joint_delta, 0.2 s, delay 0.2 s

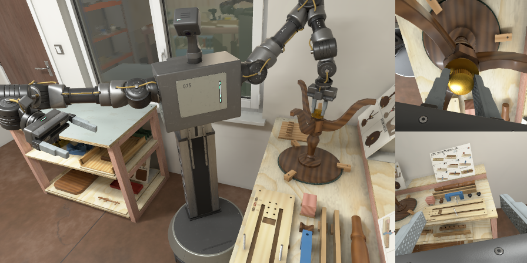R joints 49 100 -27 107 -35 50 -91, 446 -441 550, 50 80 -34, 84 -55 -3, 110. L joints 13 133 -37 140 -46 14 68, 225 520 313, 0 0 -100, 85 53 0, 33. Torso joints 775. Base. Camera 1100 -264 907, -83 19 -53, 28 96 -9

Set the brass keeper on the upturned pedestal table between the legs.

R499499501500499500500500 L495490497500500487501467 B500500500
